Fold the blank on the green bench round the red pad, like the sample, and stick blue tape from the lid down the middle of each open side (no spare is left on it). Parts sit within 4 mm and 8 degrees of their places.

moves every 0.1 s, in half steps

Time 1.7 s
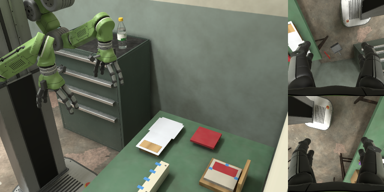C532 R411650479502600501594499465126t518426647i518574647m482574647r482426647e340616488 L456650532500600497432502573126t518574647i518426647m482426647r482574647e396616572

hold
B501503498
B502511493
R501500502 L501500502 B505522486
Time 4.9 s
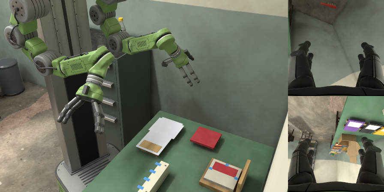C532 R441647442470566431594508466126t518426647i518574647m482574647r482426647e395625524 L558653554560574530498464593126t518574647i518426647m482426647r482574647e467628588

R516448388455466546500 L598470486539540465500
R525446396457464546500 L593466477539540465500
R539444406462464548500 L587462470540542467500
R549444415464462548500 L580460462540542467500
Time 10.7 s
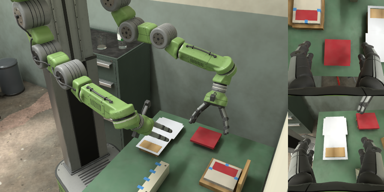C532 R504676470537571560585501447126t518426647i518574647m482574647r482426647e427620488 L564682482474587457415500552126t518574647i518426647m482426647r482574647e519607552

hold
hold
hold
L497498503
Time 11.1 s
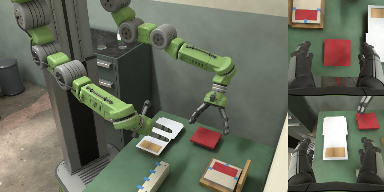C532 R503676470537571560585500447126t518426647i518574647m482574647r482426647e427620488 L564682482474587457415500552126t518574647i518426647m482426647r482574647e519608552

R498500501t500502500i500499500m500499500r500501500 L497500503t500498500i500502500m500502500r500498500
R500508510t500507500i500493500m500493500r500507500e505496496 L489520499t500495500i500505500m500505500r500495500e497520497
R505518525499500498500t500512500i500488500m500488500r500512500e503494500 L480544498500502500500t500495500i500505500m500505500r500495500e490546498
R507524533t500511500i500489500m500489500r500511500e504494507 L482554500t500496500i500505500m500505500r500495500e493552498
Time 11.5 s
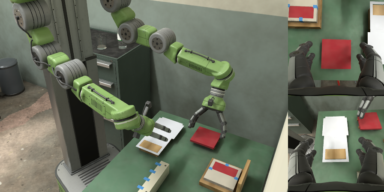C532 R505678473537571560585500447113t518436647i518564647m482564647r482436647e427620489 L562689482473587458415500553122t518569647i518431647m482431647r482569647e518612552

R507524533t500509499i500490499m500490499r500511499 L490552501t500497500i500503500m500503500r500497500
R504516523t500506500i500489500m500489500r500511500 L496532501t500494502i500511503m500511503r500489503
Rt500504500i500489500m500489500r500511500 L496512501t500501500i500501500m500501500r500499500
Rt500505500i500488500m500488500r500512500 Lt500498501i500505501m500505501r500495501
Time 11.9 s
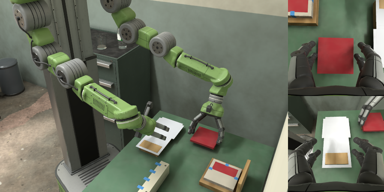C532 R506681477537571560585500447092t518444647i518552647m482552647r482449647e427621492 L562695481473586458415500553113t518566648i518437648m482437648r482563648e518617551

Rt500507500i500489500m500489500r500511500 Lt500489502i500518502m500518502r500482502
Rt500508500i500489500m500489500r500511500 Lt500500499i500499499m500499499r500501499
Rt500509500i500488500m500488500r500512500 Li500493498m500493498r500507498
Rt500509500i500488500m500488500r500512500 Lm500491497r500509497
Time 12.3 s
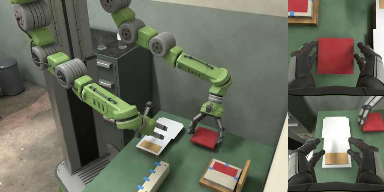C532 R506681477537571560585500447068t518454647i518538647m482538647r482462647e427621491 L562695481473587458415500553111t518565647i518438648m482437647r482563647e518617551

Rt500509500i500488500m500488500r500512500 Lm500495498r500505498
Rt500508500i500488500m500488500r500512500 Lt500494500i500502500m500502500r500498500
Rt500511500i500488500m500488500r500511500 L497496500t500490500i500504500m500506501r500494501
Rt500512500i500494500m500494500r500506500 Lt500493500m500506501r500494501e500504497
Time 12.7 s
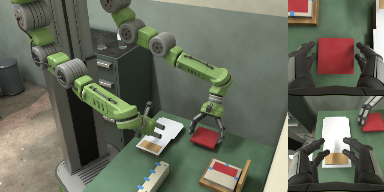C532 R506681477537571560585500447043t518465647i518524647m482524647r482476647e427621491 L562695481473587458415500553105t518559647i518438647m482437647r482563647e518617551

Rt500512500i500495500m500495500r500505500 Lt500498500i500504500m500505500r500495500
Rt500506500r500502500 Li500504500m500504500r500496500
Rt500509497i500484495m500484495r500516495 Li500504500m500504500r500496500
Rt500503500i500499500m500499500r500501500 Lt500499500m500499500r500501500
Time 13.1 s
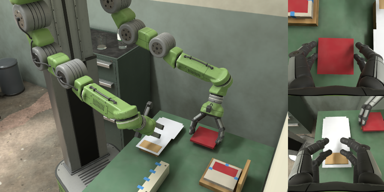C532 R506681477537571560585500447022t518477645i518515645m482515645r482484645e427621492 L562695481473587458415500553100t518558647i518442647m482440647r482560647e518618551

Rt500505499i500494498m500494498r500506498e503496497 Lt500501500i500501500m500502500r500498500e500508500
Rt500512497i500487495m500487495r500513495 L496494501t500492501i500514501m500516501r500484501
Rt500501501i500505501m500505501r500495501 L491482502t500480501i500532499m500534500r500466500
L484468506t500469498i500545494m500549495r500451495
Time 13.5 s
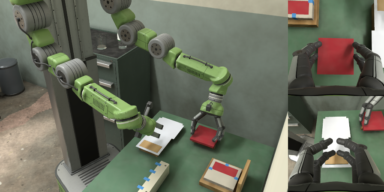C532 R506681477537571560585500447013t518483645i518512644m482512644r482488644e427621491 L561692481473586457415500553067t518545648i518463647m482442647r482558647e517619552

L466468515t500480499i500529496m500542497r500458497
L450472521t500517499i500474500m500502500r500498500
L436478527
L426484530m500503500r500497500
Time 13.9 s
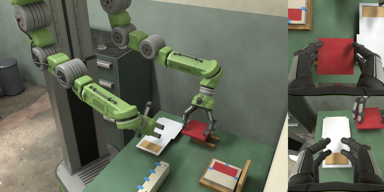C532 R506681477537571560585500447025t518479647i518521646m482521646r482479646e427621491 L551687486474587457415500553085t518553647i518452648m482441646r482559646e507622558

L417490535e431528542
L413496536m500505500r500495500e428530544
L414504535i500498500m500506501r500494501
L419510534m500507501r500493501
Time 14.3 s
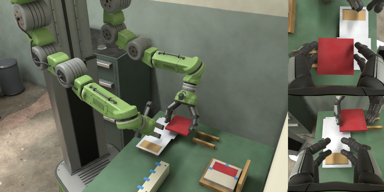C532 R506681477537571560585500447025t518479647i518521646m482521646r482479646e427620491 L533687493474587457415501553096t518556647i518444647m482441646r482559646e491628568

L425514531
L435516528m500508501r500492501
L448520522
L463518515m500509501r500491501
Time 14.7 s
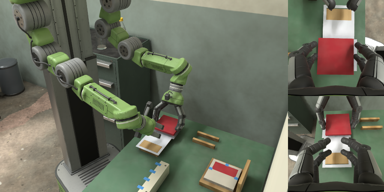C532 R506681477537571560585500447025t518479647i518521646m482521646r482479646e427620491 L521691498474587458415500553096t518556647i518444647m482441646r482559646e480631576

L481512508
L493504504m500510501r500490501
hold
Lm500511501r500489501
hold
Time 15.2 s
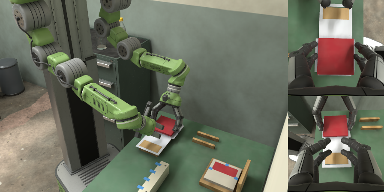C532 R506681477537571560585500447025t518479647i518521646m482521646r482479646e427620491 L519692499473587458415500553096t518556647i518444647m482441646r482559646e478632577

Lm500512501r500488501
hold
Lm500513501r500487501
hold
Lm500514502r500486502
L500498500
L500500500m500515502r500485502
Lr500485501
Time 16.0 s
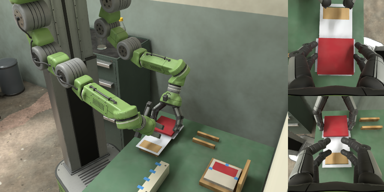C532 R506681477537571560585500447025t518479647i518521646m482521646r482479646e427620491 L519692499473587458415500553096t518556647i518444647m482441646r482559646e479632577

Lm500516501r500484501
hold
Lm500517501
L498500501r500483501
L500502500
L499504498m500518501r500482501
L499506498
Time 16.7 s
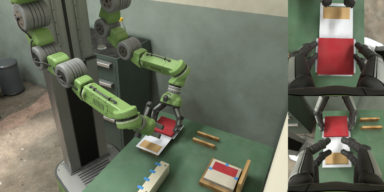C532 R506681477537571560585500447025t518479647i518521646m482521646r482479646e427620491 L520692499473586458415500553097t518556647i518444647m482442646r482558646e479632577

L498504501m500519501r500481501
L498502501
Lm500520501
Lr500480501
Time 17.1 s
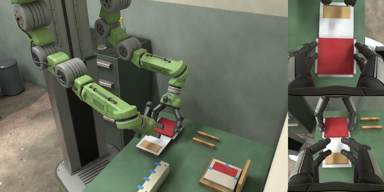C532 R506681477537571560585500447025t518479647i518521646m482521646r482479646e427620491 L520693498473587458415500553097t518556647i518444647m482442646r482558646e479632577

Lm500520500
Lm500521500r500479500
Lt500502500i500498500m500520501r500481501
R499498506 Lt500507500i500493500m500514503r500486503
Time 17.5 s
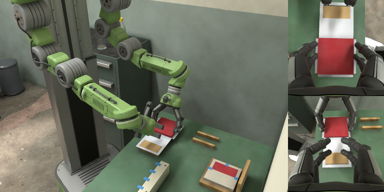C532 R506681477537571560585500447025t518479647i518521646m482521646r482479646e427620491 L520693498473587458415500553097t518557647i518443647m482442646r482558646e479632577

R503500510 L497498503t500510500i500490500m500510504r500490504
R506500513 Li500492500m500508504r500492504
R507500515 L498500501m500507503r500493503
R507500515 Lm500506502r500495502
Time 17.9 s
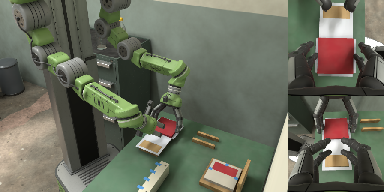C532 R507682479537571560585500447025t518479647i518521646m482521646r482479646e427620492 L520693499473587458415500553117t518566647i518434647m482441649r482559649e479632577

R507502515 Lm500505501r500496501
R508502516 Lm500503501r500497501
R510502518 Lm500502500r500498500
R510502518 Lm500501500r500499500
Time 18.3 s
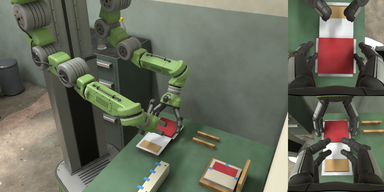C532 R509682483537571560585500447025t518479647i518521646m482521646r482479646e428621494 L520693499473587458415500553117t518567647i518434647m482440649r482560649e479632577

R508502519 Lm500500499r500500499
R508502519 Lm500499500r500501499
R509502521 Lm500498499r500502499
R511502519 Lm500497499r500503499
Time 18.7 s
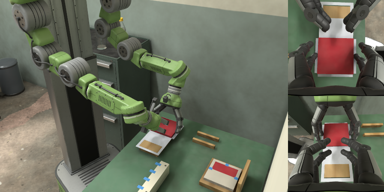C532 R512683487537571560585500447025t518479647i518521646m482521646r482479646e429622496 L520693499473587458415500553117t518567647i518434647m482439648r482561648e479632577

R512502521 L498498501m500496499r500504499
R511502522502500499500 L503494510496498501500m500496499r500504499
R511504522 L511490522489498506500m500497499
R511504522 L518490534482500510500
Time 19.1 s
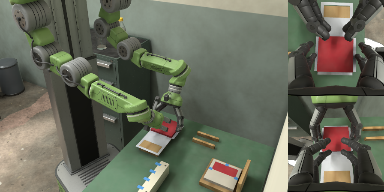C532 R514684491538570560585500447025t518479647i518521646m482521646r482479646e430622498 L521692501472585454415500552117t518567647i518434647m482435647r482565647e479632578

R512502524 L526492544477500514500r500501500
R512502524 L530496548476500515500m500499500r500501500
R512502521 L530500548476500515500
R512504521 L527506545477500514500
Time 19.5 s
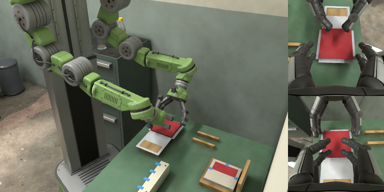C532 R517685496537570560585500447025t518479647i518521646m482521646r482479646e431623500 L527691510464572441415500552117t518567647i518434647m482434647r482566647e481633581

R512502521 L525510542479500512500
R512504527 L517518533483500511500
R517506533 L508528519486500509500
R518510534 L498528501491500505500
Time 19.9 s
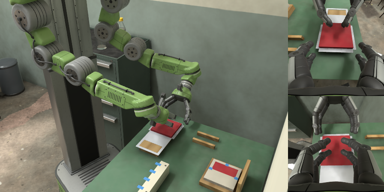C532 R520686500537570560585500447025t518479647i518521646m482521646r482479646e433624502 L531694516459561433415500552117t518567647i518434647m482434647r482566647e487635582

R517514530 L490522488494500502500
R508518519 L482512478497500503500
R502516509 L480504473
R497510503 L481496474
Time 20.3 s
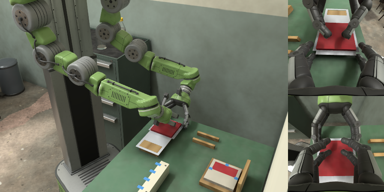C532 R524690506537570560585500447025t518479647i518521646m482521646r482479646e435624503 L528698512457557430415500552117t518567647i518434647m482434647r482566647e487637581

L486490483
R496506501 L492484491
L495482494
L495480494
